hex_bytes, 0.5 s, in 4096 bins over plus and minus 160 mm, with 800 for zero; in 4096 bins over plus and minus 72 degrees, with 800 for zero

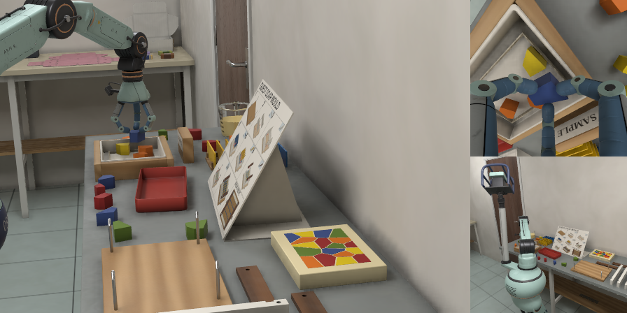R -304 506 2182, -1 100 -1, 87 1 49, 30, tips 0 -25 133, 18 9 133, -21 12 133. Base. Camera 586, -1 26 97, 100 3 0

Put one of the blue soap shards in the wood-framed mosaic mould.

7F880A8567D98417F2E3F800800800800800800800800800800800800
